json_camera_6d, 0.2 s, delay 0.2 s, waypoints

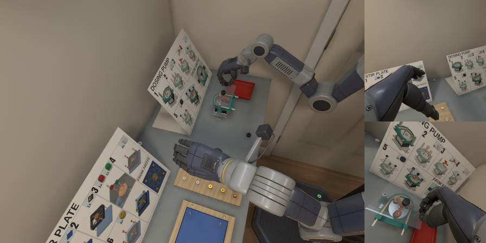R 201 -176 974, 10 58 81, -89 -31 33, 12, tips 15 34 124, 25 60 126, 6 60 126, -10 41 57, -21 40 52. L 50 80 591, -2 5 100, 94 33 1, 96, tips 15 12 123, 21 -106 124, 4 -106 125, -13 -107 122, -28 -104 102. Base. Camera 1635, -9 -59 -81
{"right": {"position": [0.201, -0.176, 0.974], "rotation": [-0.445, 0.751, -0.488, -0.890, -0.310, 0.335], "gripper": 0.012, "thumb": [0.015, 0.034, 0.124], "index": [0.025, 0.060, 0.126], "middle": [0.006, 0.060, 0.126], "ring": [-0.010, 0.041, 0.057], "little": [-0.021, 0.040, 0.052]}, "left": {"position": [0.050, 0.080, 0.591], "rotation": [0.331, -0.942, 0.050, 0.943, 0.332, 0.006], "gripper": 0.096, "thumb": [0.015, 0.012, 0.123], "index": [0.021, -0.106, 0.124], "middle": [0.004, -0.106, 0.125], "ring": [-0.013, -0.107, 0.122], "little": [-0.028, -0.104, 0.102]}, "base": [0.000, 0.000, 0.000]}

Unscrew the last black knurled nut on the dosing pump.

{"right": {"position": [0.201, -0.176, 0.975], "rotation": [0.427, 0.707, -0.563, -0.899, 0.401, -0.178], "gripper": 0.000, "thumb": [0.015, 0.044, 0.122], "index": [0.023, 0.052, 0.123], "middle": [0.006, 0.054, 0.122], "ring": [-0.010, 0.042, 0.056], "little": [-0.022, 0.042, 0.051]}, "left": {"position": [0.050, 0.081, 0.590], "rotation": [0.332, -0.942, 0.050, 0.943, 0.332, 0.006], "gripper": 0.096, "thumb": [0.015, 0.012, 0.123], "index": [0.021, -0.106, 0.124], "middle": [0.004, -0.106, 0.125], "ring": [-0.013, -0.107, 0.122], "little": [-0.028, -0.104, 0.102]}, "base": [0.000, 0.000, 0.000]}
